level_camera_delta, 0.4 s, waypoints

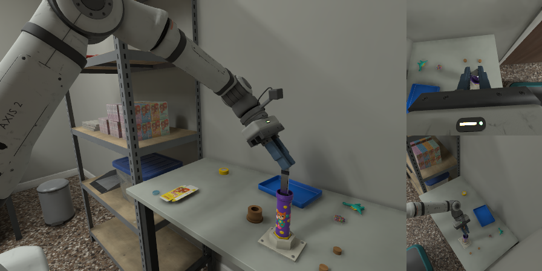R 195 191 485, 48 75 -45, -69 1 -73, 16. Camera 419, -1 23 97, 100 4 0

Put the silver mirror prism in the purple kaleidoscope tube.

R500547500500500500495
